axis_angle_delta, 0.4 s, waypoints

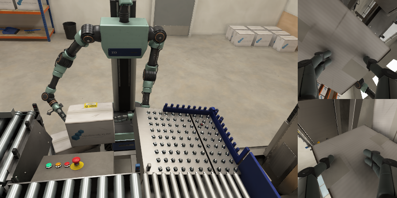R 254 -460 480, 64 59 -49, -55 -8 -83, 74, tips 0 -42 145, 12 47 146, -12 52 146. L 268 -84 475, 7 -99 -8, 57 -3 82, 79, tips 0 48 146, 12 -47 147, -12 -47 147. Camera 1452 -63 1613, -77 15 -62, 14 99 7

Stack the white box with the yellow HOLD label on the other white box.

right position: 0.0 0.8 -0.3; rotation: 0.09 -0.97 -0.23 0.7; gripper: 7.7; thumb: 0.0 -0.6 0.0; index: 0.0 0.0 0.0; middle: 0.0 -0.5 0.0
left position: 0.0 -1.7 0.3; rotation: -0.93 0.19 0.31 1.6; gripper: 6.3; thumb: 0.0 0.1 -0.1; index: 0.0 0.0 0.0; middle: 0.0 1.5 0.1
